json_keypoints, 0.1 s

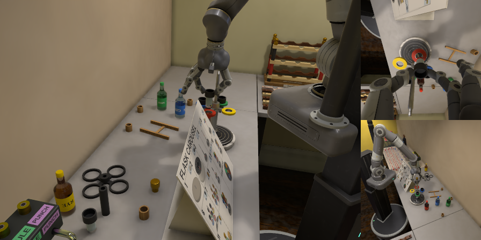R 397 233 259, 19 -9 -98, 60 80 5, 31, tips 0 -29 175, 30 96 176, 0 25 178, -30 95 176. Base. Camera -481 758 660, 80 -37 -47, -40 -91 3
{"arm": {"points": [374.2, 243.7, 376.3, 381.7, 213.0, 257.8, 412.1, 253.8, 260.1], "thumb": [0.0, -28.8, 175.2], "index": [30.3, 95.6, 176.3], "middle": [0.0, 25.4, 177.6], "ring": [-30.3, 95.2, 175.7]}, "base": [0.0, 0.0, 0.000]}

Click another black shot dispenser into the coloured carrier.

{"arm": {"points": [373.4, 243.4, 362.8, 385.1, 218.2, 244.7, 406.6, 247.2, 246.2], "thumb": [0.0, -3.1, 164.8], "index": [30.3, 95.5, 176.4], "middle": [0.0, -12.7, 159.1], "ring": [-30.3, 94.9, 175.9]}, "base": [0.1, 0.0, 0.000]}
